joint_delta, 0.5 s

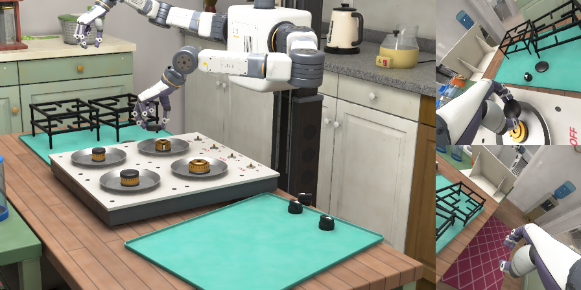R joints 98 77 -75 107 80 -80 29, 530 -399 268, 0 -1 -100, 100 1 0, 31, tips 15 24 124, 24 69 126, 6 69 125, -10 40 66, -21 39 60. L joints 85 59 -84 100 91 -55 -4, 580 223 126, 0 -1 -100, -71 71 0, 39, tips 15 -18 125, 24 -72 126, 7 -72 125, -10 -42 56, -22 -42 51. Torso joints 643. Base. Camera 1359 1857 628, -50 -82 -30, -86 52 1

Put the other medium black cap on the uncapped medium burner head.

R501499501499500498500501t500500500i500500500m500500500r500500500l500500500 L479551504496533509431486t502478495i498511498m500511497r500500500l501501501 T499 B500500500
